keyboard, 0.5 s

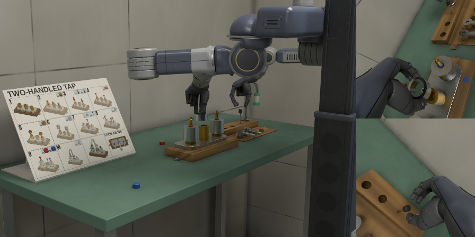R 270 366 2065, 0 100 0, -86 0 51, 28, tips 15 25 125, 24 68 126, 6 68 125, -10 40 66, -21 39 59. L 84 350 1754, -1 100 0, 19 1 -98, 42, tips 15 -17 124, 24 -74 126, 6 -74 125, -10 -42 56, -22 -42 51. Base. Camera 487, 0 20 98, 100 0 0

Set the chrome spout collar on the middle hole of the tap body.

L> d9 f15 s12 e1 x14
